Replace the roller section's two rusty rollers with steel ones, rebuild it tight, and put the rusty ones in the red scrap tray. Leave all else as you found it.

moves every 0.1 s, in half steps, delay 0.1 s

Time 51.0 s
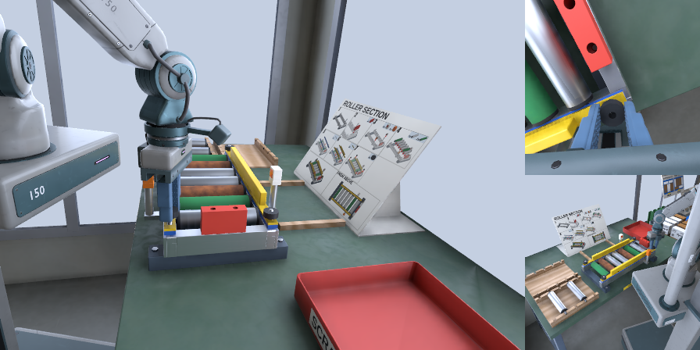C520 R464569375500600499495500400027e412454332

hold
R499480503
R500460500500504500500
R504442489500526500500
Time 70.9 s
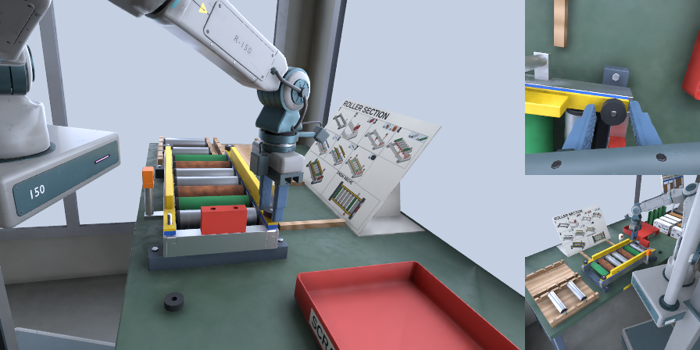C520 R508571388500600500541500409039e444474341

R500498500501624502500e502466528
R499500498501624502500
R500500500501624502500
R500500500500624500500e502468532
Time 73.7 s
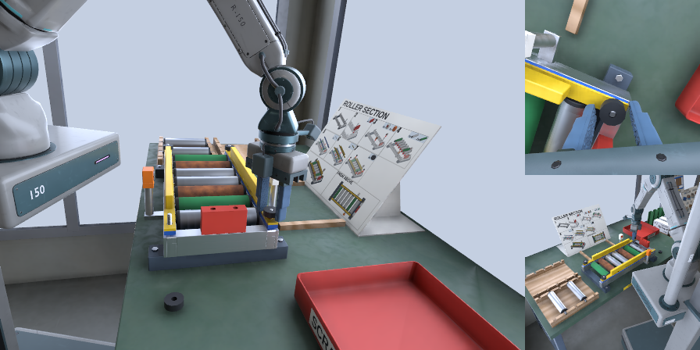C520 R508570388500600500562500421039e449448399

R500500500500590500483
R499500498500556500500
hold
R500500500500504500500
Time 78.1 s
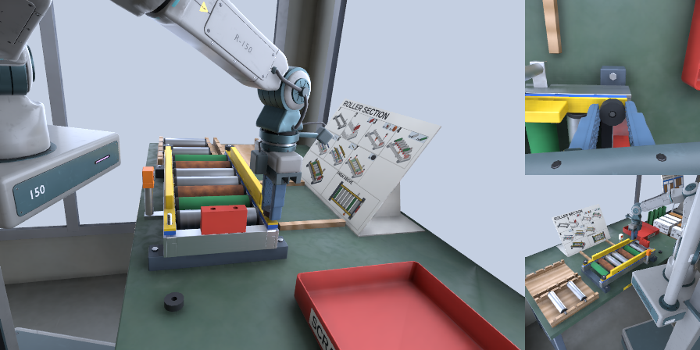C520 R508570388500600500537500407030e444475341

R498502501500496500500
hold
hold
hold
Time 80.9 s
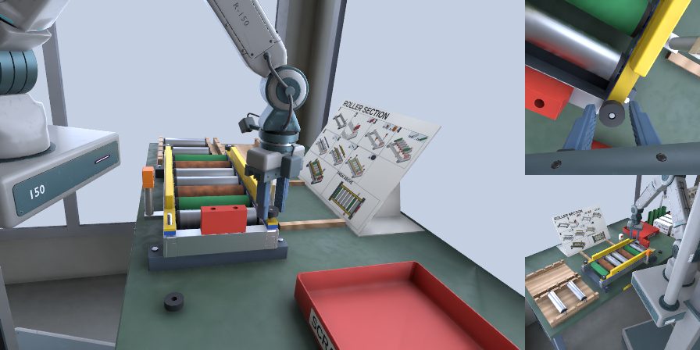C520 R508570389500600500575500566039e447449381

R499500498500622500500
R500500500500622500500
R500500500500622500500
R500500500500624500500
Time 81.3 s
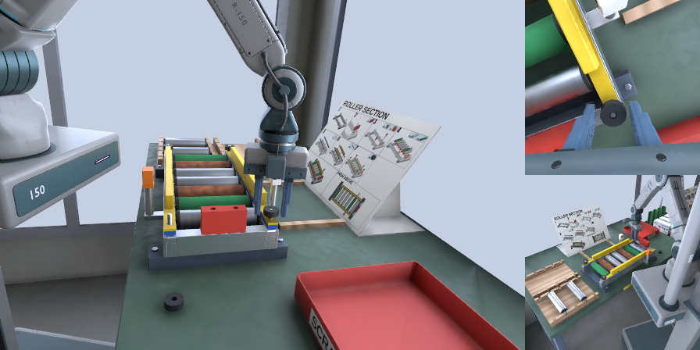C520 R508570389500600500599500486039e448448390

R500500500500624500500e504500540
R500500500500624500500
R501500497500620500500
R500500500500608500500
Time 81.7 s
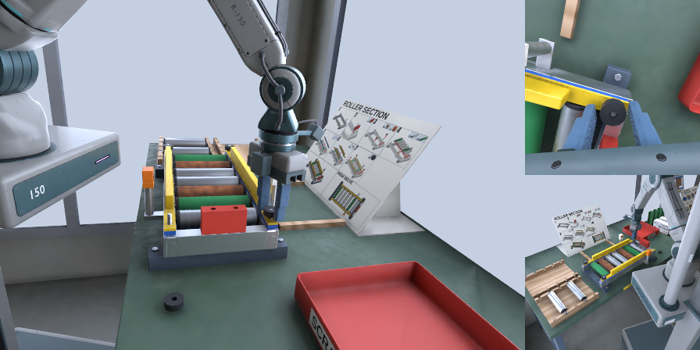C520 R508570389500600500562500421039e449448399

R500500500500590500483
R499500498500556500500
hold
R499500498500504500500
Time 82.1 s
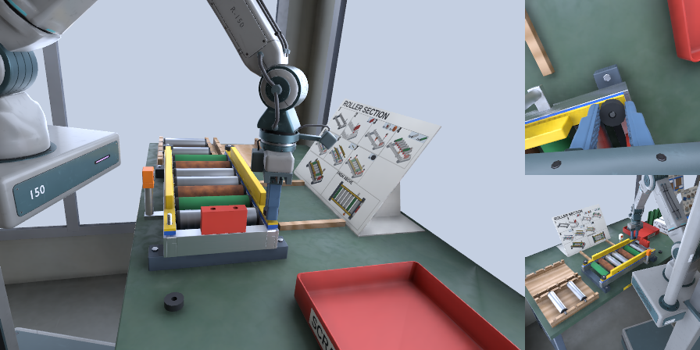C520 R508570388500600500503500400028e450449406

R499500498500500500493
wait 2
R498500501500452500500
R498500501500404500500
R498500501500378500500
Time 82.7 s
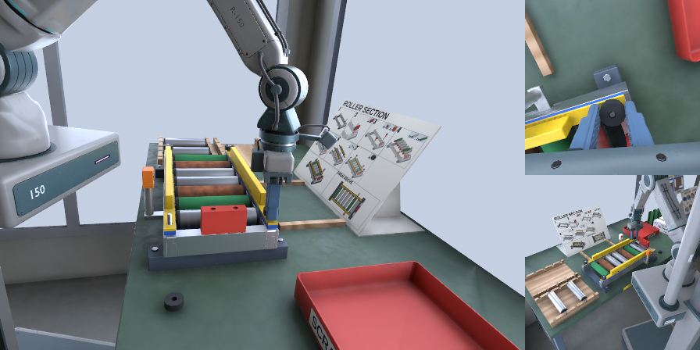C520 R508570388500600500512500401028e450449405

R498500501500376500500
R498500501500376500500
R498500501500374500500
R498500501500376500500
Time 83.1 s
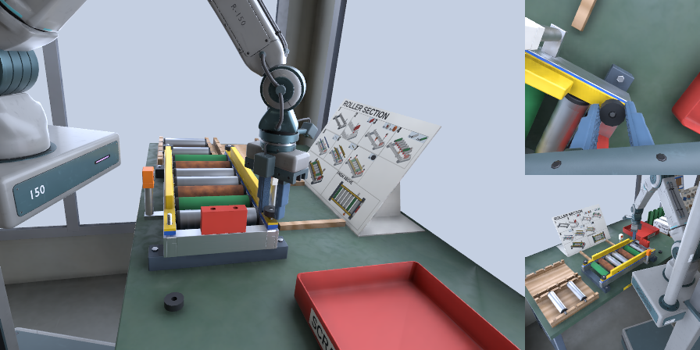C520 R508570388500600500583500444028e449448396

R498500501500376500500
R498500501500376500500
R498500501500376500500
R499500503499376498500e495506447
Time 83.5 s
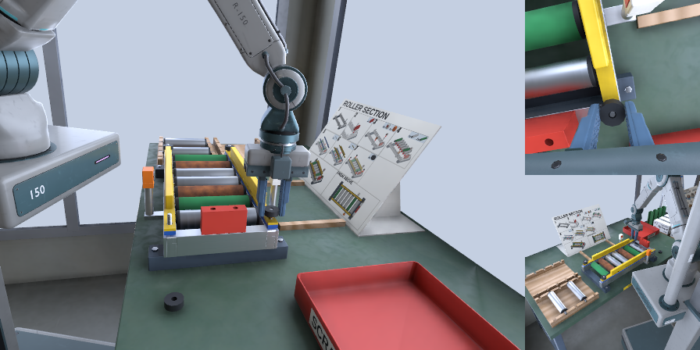C520 R508570388500600500596500527028e448448388

R499500503499376498500
R499500503500376500500
R499498503500376500500
R499498503500376500500
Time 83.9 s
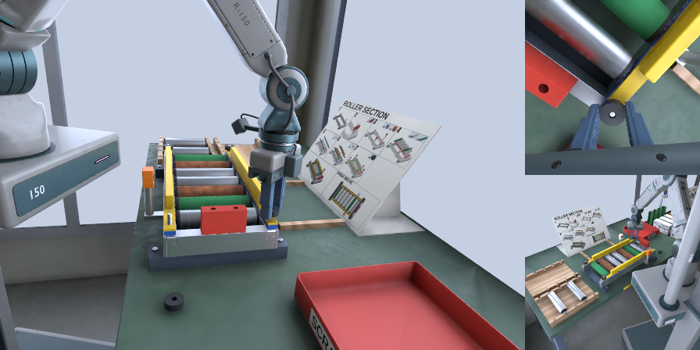C520 R508570388500600499541500591028e447449378

R499498503500376500500
R499498503500376500500
R499498503500376500500
R499498503500376500500e496524449
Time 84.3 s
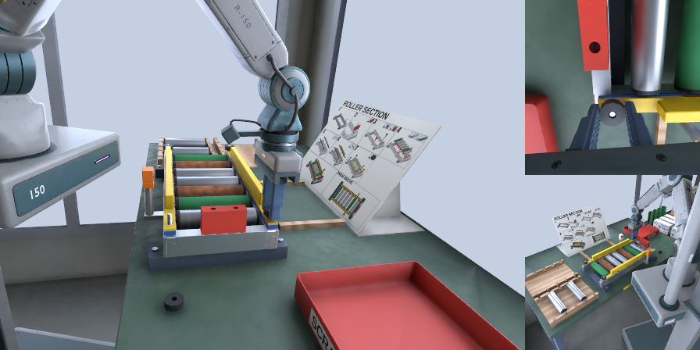C520 R508570388500600500457500590028e446452369

R499498503499376498500
R499498503499376498500
R499498503499376498500
R499498503501376497500
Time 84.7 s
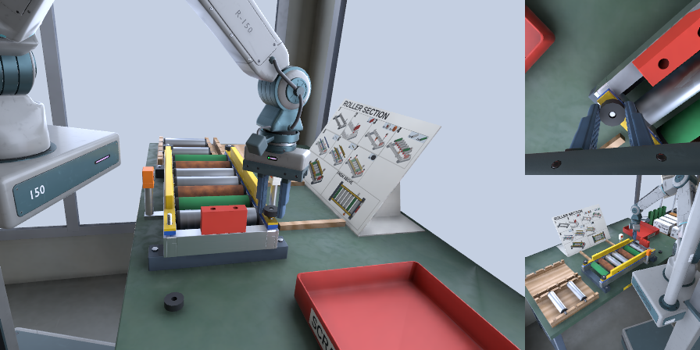C520 R508570388500600499403500526028e446457360

R499498503502376499500e496532455
R499496503502376499500
R499496503501376497500
R499494503501376497500e494532463
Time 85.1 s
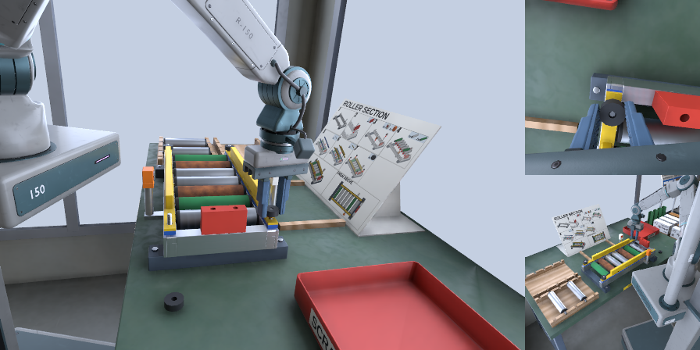C520 R508570388500600500418499443028e445463352

R499492503501378497500
R499490503502390499500
R499496503500410500500e498526477
R499500503500446500500
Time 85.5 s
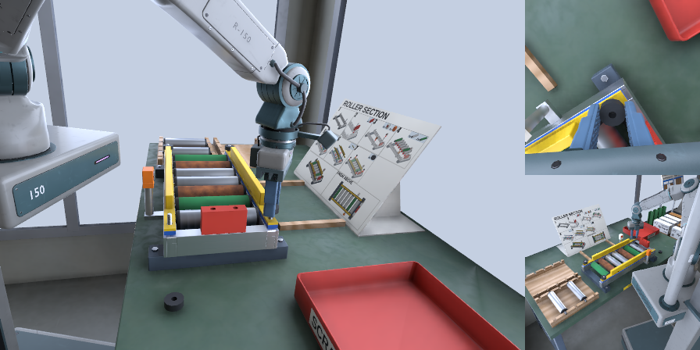C520 R508569388500600500487500401028e444469345

R499500503
hold
hold
R499482503500500500500
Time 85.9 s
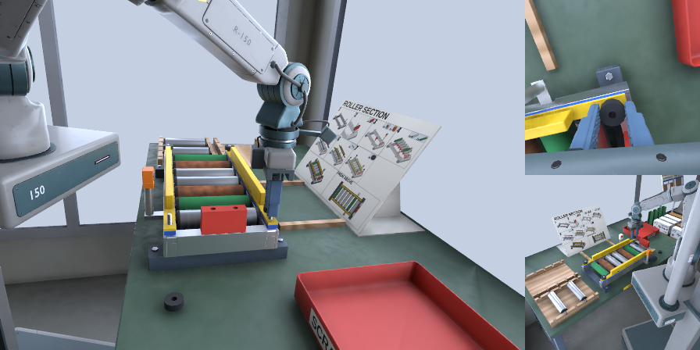C520 R508569388500600500511500401028e444471343

R498462501500502500500
R495446489500510500500
R492448473500524500500
R484464443501550502500
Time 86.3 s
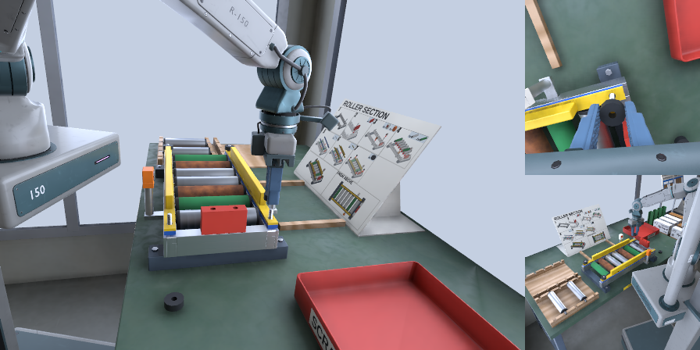C520 R508561387500600500507500400028e441467343

R478482422501574502500e454470478
R473506406501590502500
R472524403501596502500
R474550413500598500500
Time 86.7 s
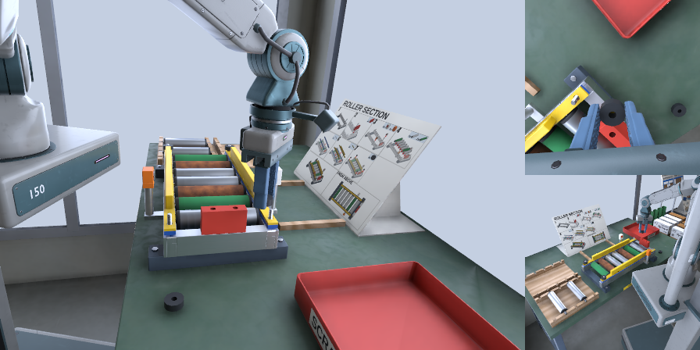C520 R503559371500600500456500410028e433461340

R479570428500600500500
R484590448501600502500e516522497
R490596465501596502500e529532502
R493594481498578501500e536534505
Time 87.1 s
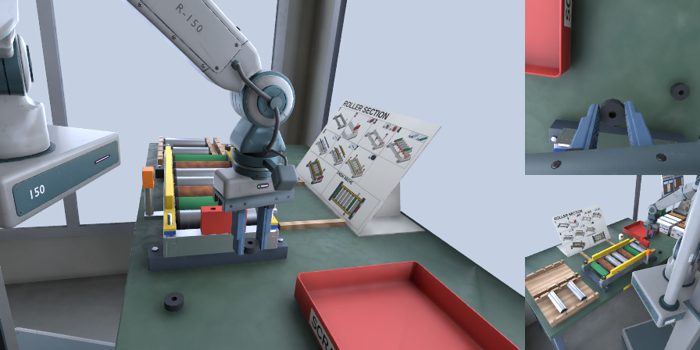C520 R499571359500600501412500452028e431462338

R496582491498558501500
R498560496500532500500
R501540497500514500500
R500524500
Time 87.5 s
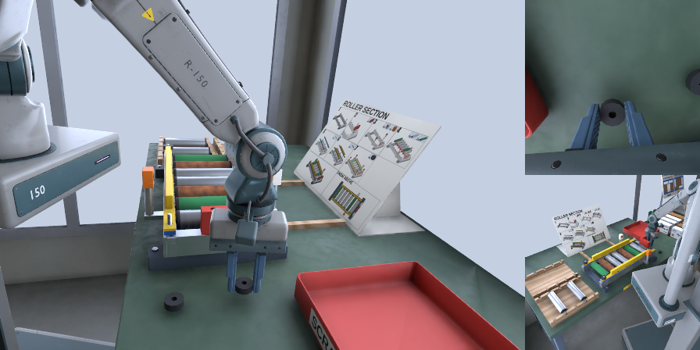C520 R499589356500600500400500494028e438469339

R498518501
R498510501
R500504500
hold
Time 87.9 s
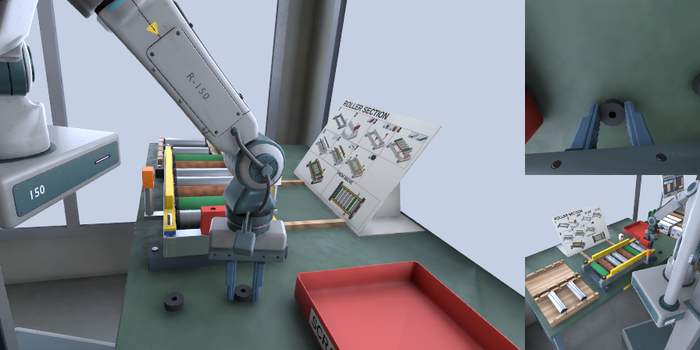C520 R498592356500600500400500495028e439471339

hold
R500502500500500500518
hold
hold
hold
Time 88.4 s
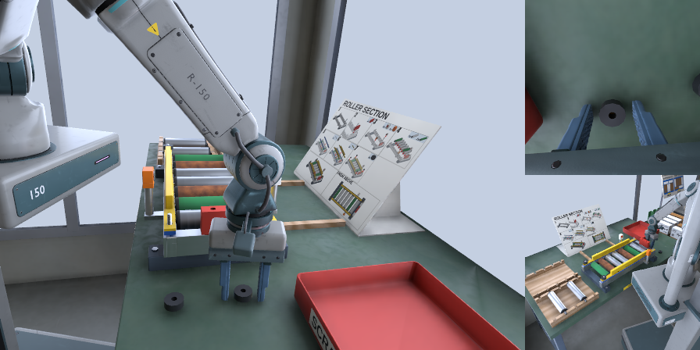C520 R498592356500600500400500495046e440471339

R500488500
R500468500
R500438504500504500500
R499412512500514500500
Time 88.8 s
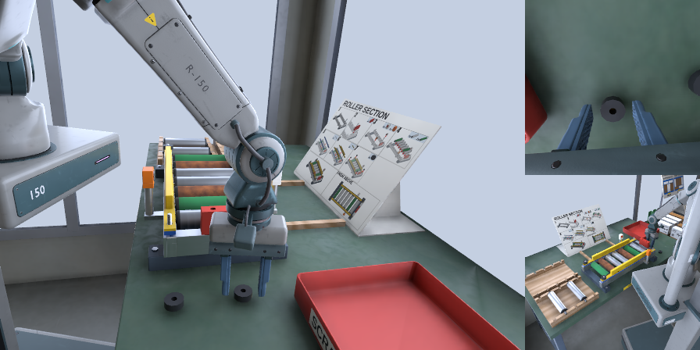C520 R498588356500600500400500495046e439469339

R498392528500534500500
R492386553500560500500
R488394581501584502500e474414572
R484414603501598502500
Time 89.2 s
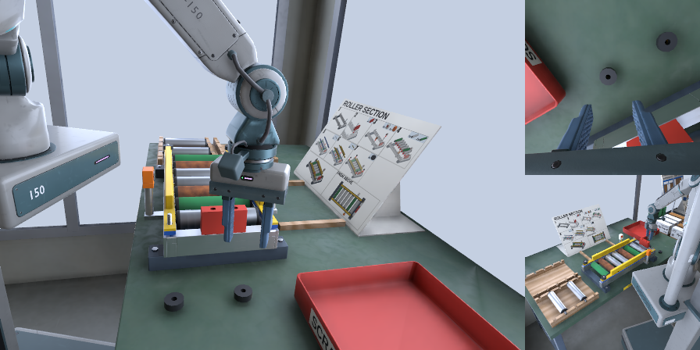C520 R497567363500600500403501525046e432455346

R484436616501604502500
R481454624501606502500
R480470631501608502500
R480484631503608501500
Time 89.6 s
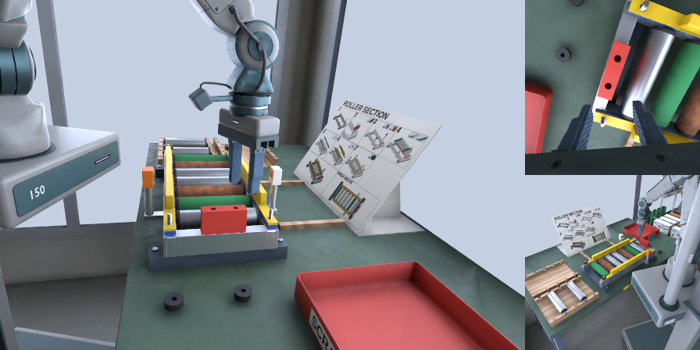C520 R494555387500600499444500583046e430440366

R480492631503606501500e508478591
R478496632501606502500e509486589
R479500634501606502500e508490591
R480502636501606502500e507494594
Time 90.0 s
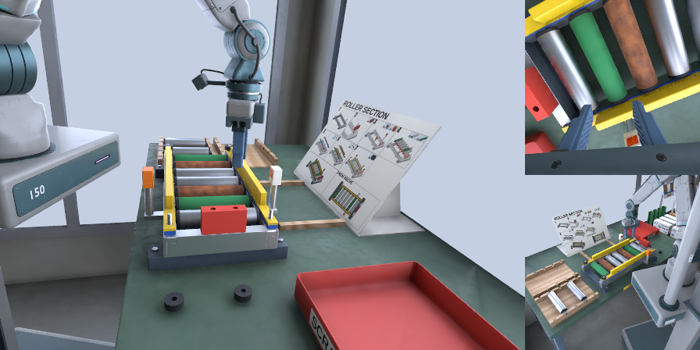C520 R490553414500600500516500599046e432435385

R479502634500608500500e504498593
R479502634500608500500
R479504634500608500500
R479504634503608501500
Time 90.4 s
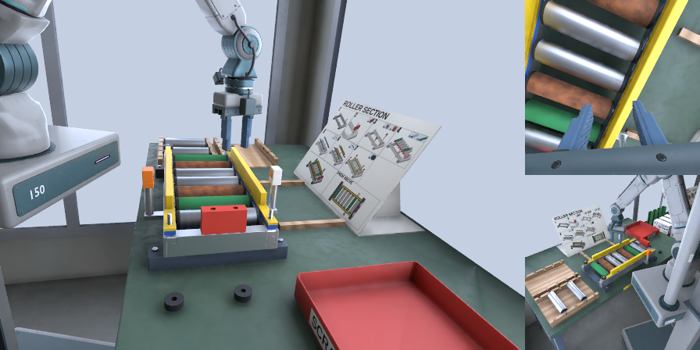C520 R487554437500600499573500569046e433434405

R478506635502608499500
R479510634500606500500
R478512636500604500500
R478516636500598500500
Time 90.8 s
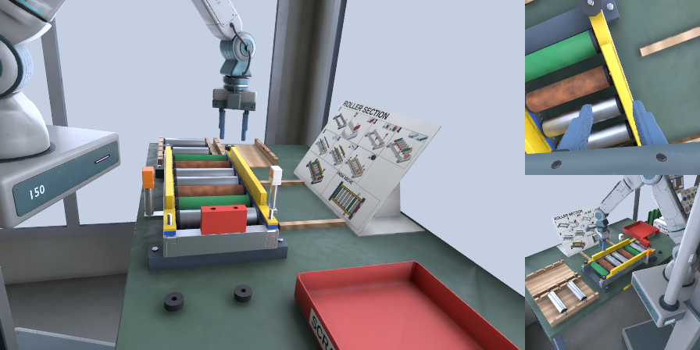C520 R483555465500600500600500501046e432437425

R479520627500580500500
R482528611500554500500e476542600
R488530583502530499500e474538585
R493528550502514499500e481528558
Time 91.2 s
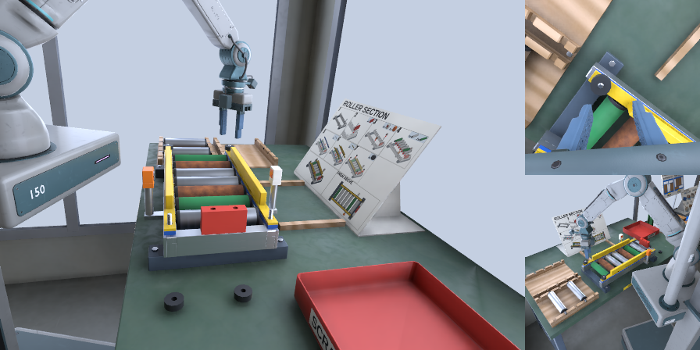C520 R479560492499600499584500445046e429445445

R497520521
hold
hold
hold
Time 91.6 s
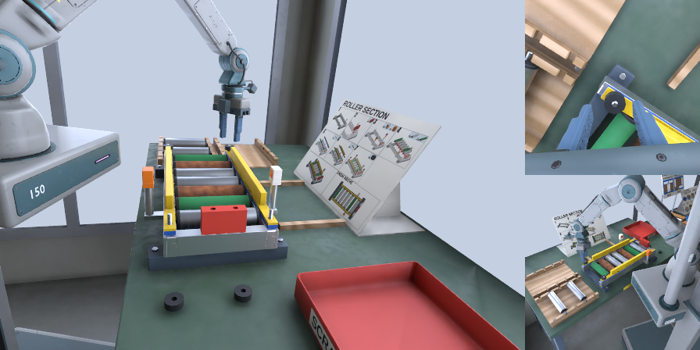C520 R478563497500600500581500442046e427449453

hold
R500514496500510500500e493508512
R499528494499520498500e490514525
R499534494499516498500e492518526
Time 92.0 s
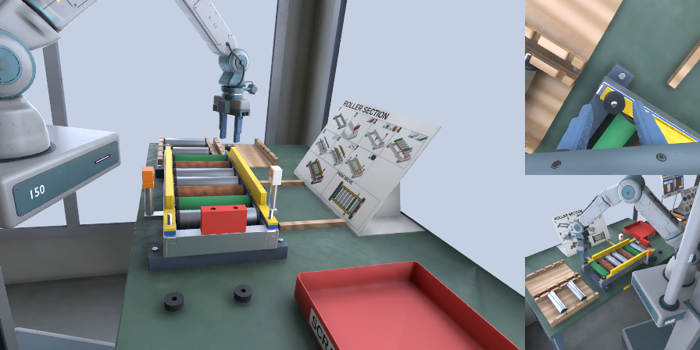C520 R478565497500600500579500439046e426450453

R501528497e496516520
R501524497e499516516
R500518500500500500500e498512514
R500510500e498506510
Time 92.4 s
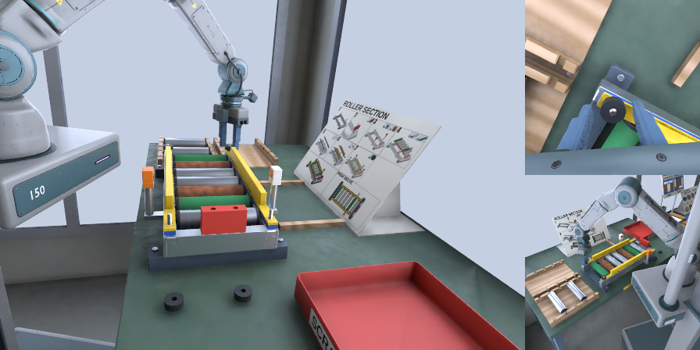C520 R478571496500600500576500435046e425453458

hold
hold
hold
R500500500500500500460
R500500500500500500460
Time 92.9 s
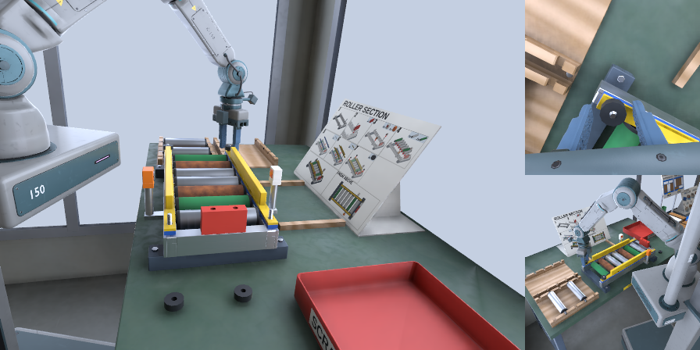C520 R478571496500600500576500435046e425454459

R500500500500500500460
R498500501500500500490
R498498501500474500490e498500501
R498498501500428500490
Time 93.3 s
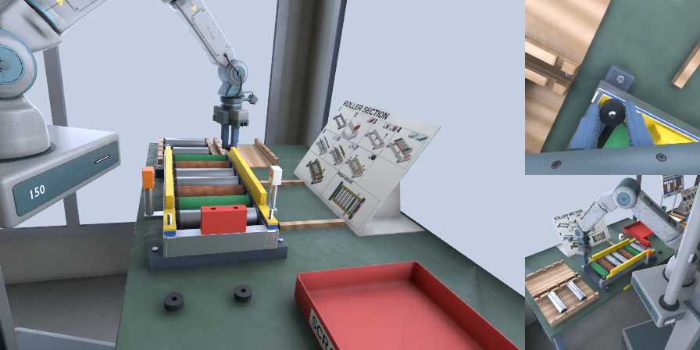C520 R478571496500600500576499435028e425454459

R498498501500392500500
R498498501500378500500
R498498501500374500500
R498498501500374500500
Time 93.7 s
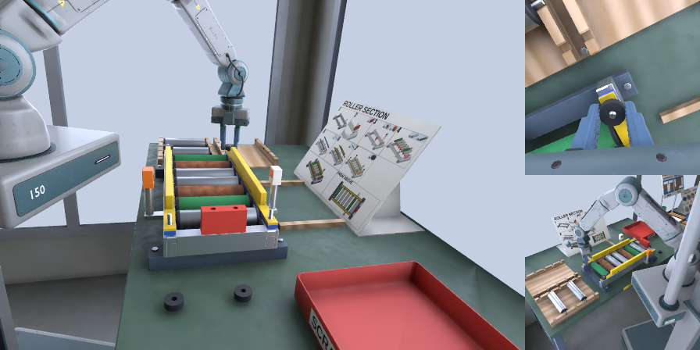C520 R478571496500600500600500503028e428453455

R496498502500376500500
R496498502500376500500
R496498502500374500500
R496498502501374502500
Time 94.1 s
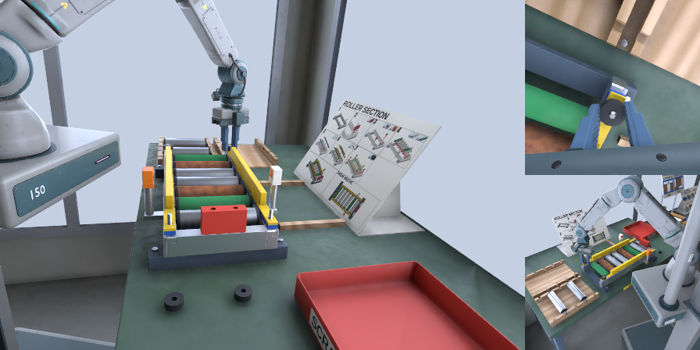C520 R478571496501600500563500578028e434453449

R496498500501376502500
R494498501500376500500
R494498501500376500500
R494498501500376500500
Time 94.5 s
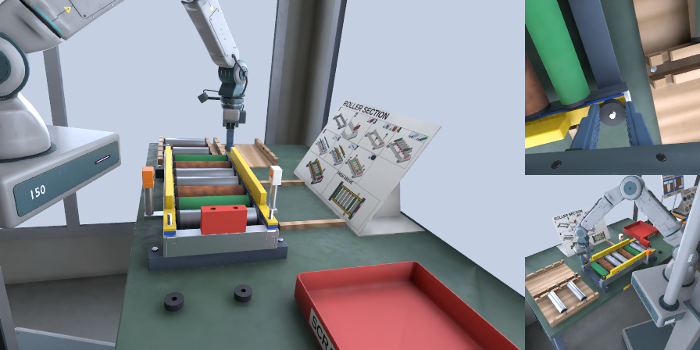C520 R478571496501600500481500598028e441454443

R494498501498374501500
R494498501498374501500
R494498501500376500500
R494498501500376500500
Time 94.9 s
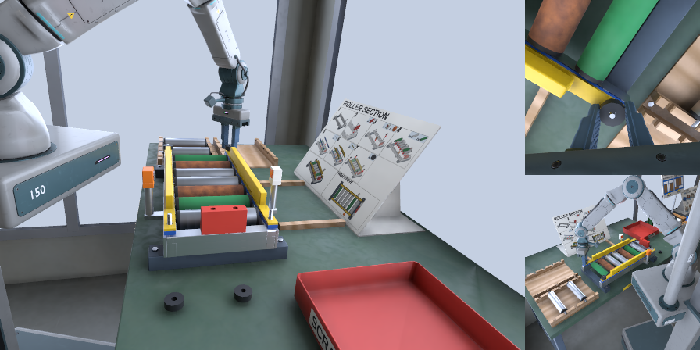C520 R478571496500600500418501558028e447456437

R496498500500374500500
R496498500500374500500
R496498500500376500500
R496498500500376500500e532528465
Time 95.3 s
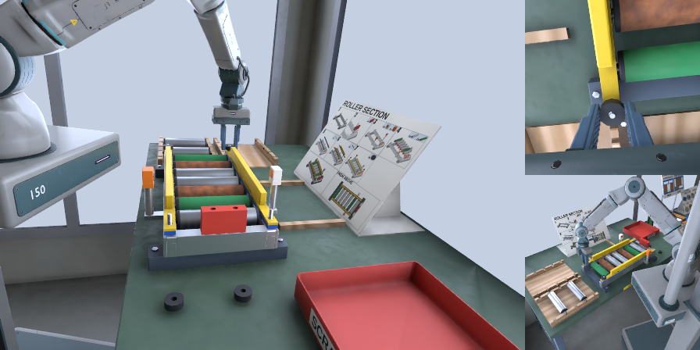C520 R478571496500600499406500465028e453460431

R496498500502376499500
R496498500503374501500
R496498502503374501500
R496498502502376499500
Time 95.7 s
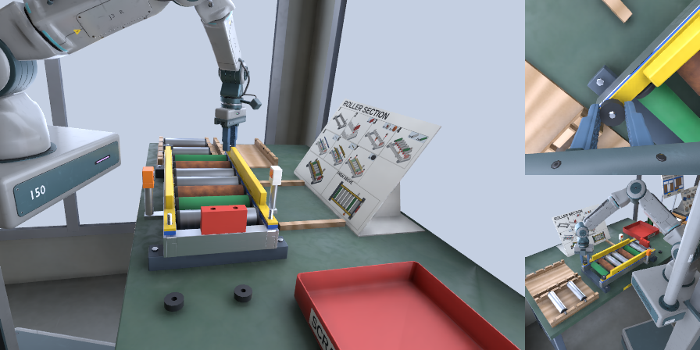C520 R478571496500600499466499406028e458466425

R496498502502376499500
R496496502503376501500
R496496502503374501500e524536475
R496496502502374499500e528546471
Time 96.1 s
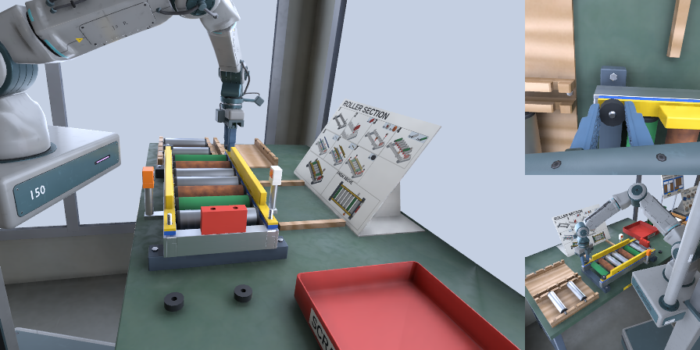C520 R478571496500600499549499413028e463471420

R496496502502384499500
R495496503503398501500
R495496503501426502515
R495496503501462502511
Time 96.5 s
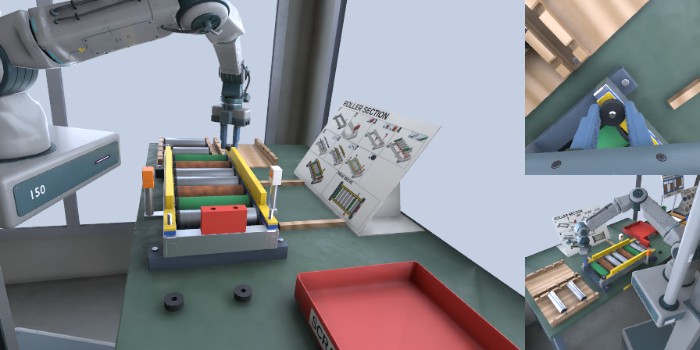C520 R478571496500600500596499472029e467479416

hold
hold
hold
R500500500
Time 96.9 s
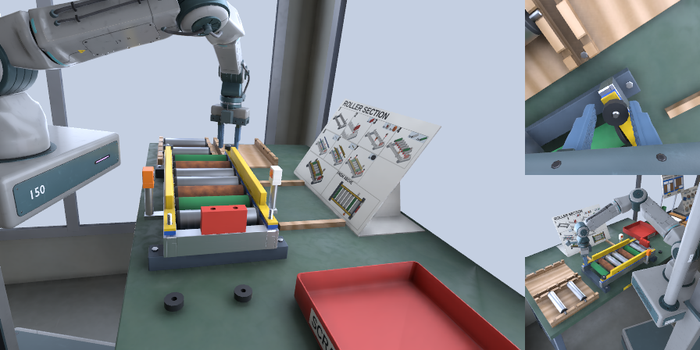C520 R478571496500600500598500481039e467480416

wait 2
R502500499
R502500499500508500500
R502500499500548500500e497494504
R500500500500592500500
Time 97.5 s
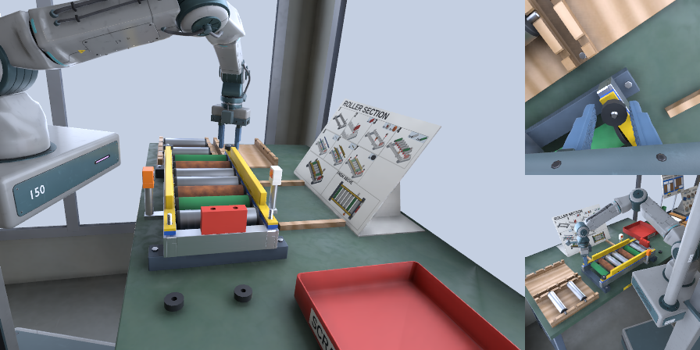C520 R478571496500600500597500476039e467480415

R500500500500618500500
R500500500498622501500e484470517
R500498500498624501500
R500500500498624501500
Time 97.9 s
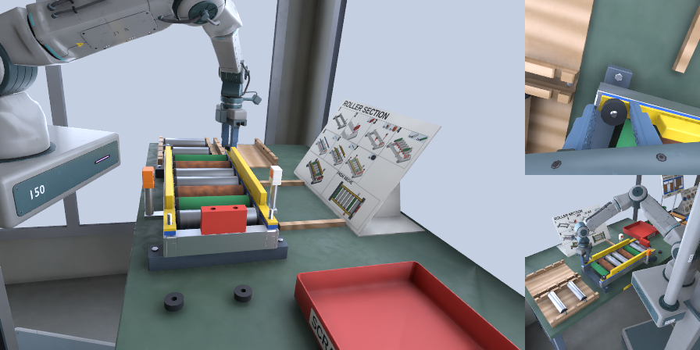C520 R478571496500600500551500414039e465475418

R500498500500624500500e480470518
R500500500500624500500
R501500497501624502500
R500498500499622503500
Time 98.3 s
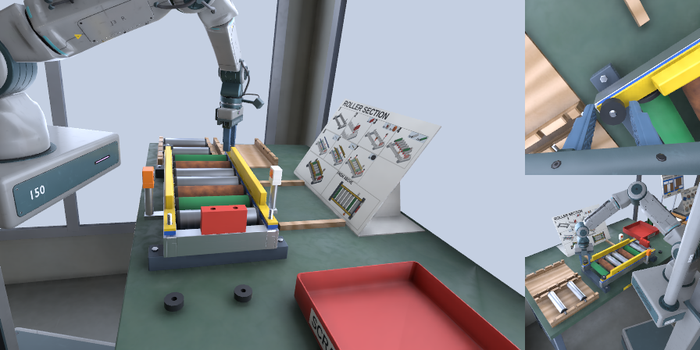C520 R478571496500600500467500406039e461469422

R500500500498622501500
R500500500498624501500
R500500500500624500500e476476525
R499498498500624500500
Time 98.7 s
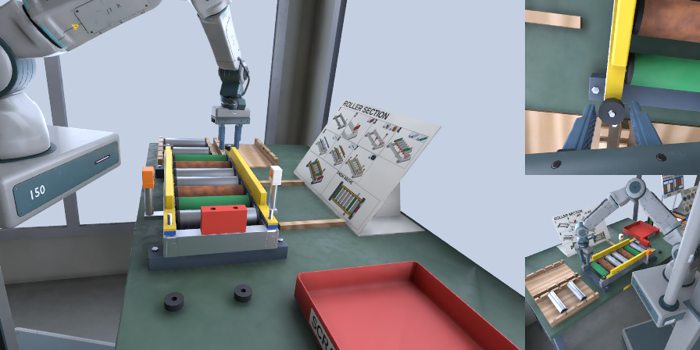C520 R478571497500600500411500454039e456463428

R499500498501624502500
R498500501501624502500
R500500500498624501500
R500498500498622501500
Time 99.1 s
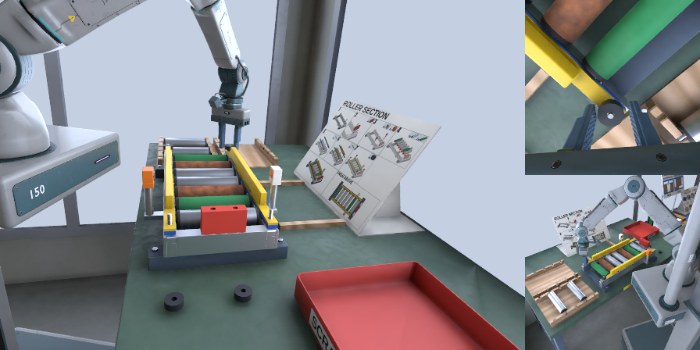C520 R478571496500600500412500548039e450458433

R500500500500622500500
R500500500500624500500
R502500499501624502500e473490528
R500500500501624502500
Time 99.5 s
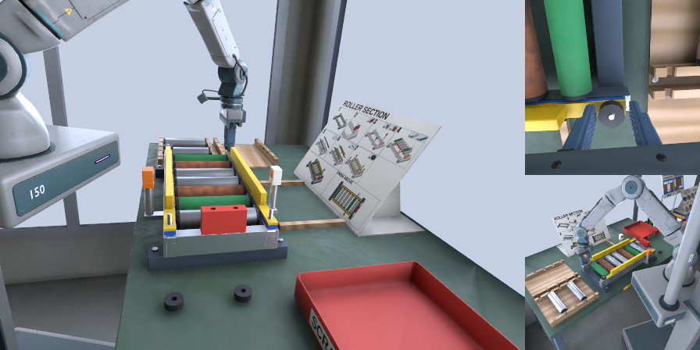C520 R478571497500600500480500598039e443455440

R501500497500622500500
R499500498498622501500
R500500500498624501500e472496529
R500500500500624500500
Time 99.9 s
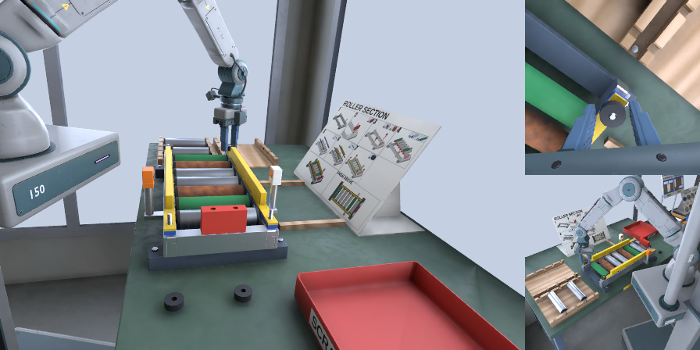C520 R478571496500600500552500585039e437453446

R500498500500624500500
R499498498500622500500
R500500500500622500500
R499500498500620500500
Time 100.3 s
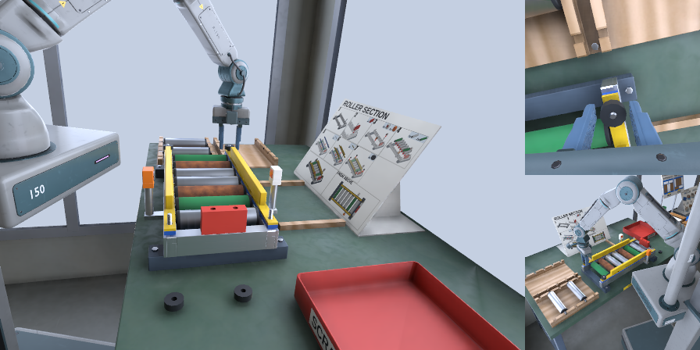C520 R478571496500600500600500505039e431453453

R500500500500610500500
R501500497500590500483e469508532
R502500499500554500500
R500500500499522498500e482506518
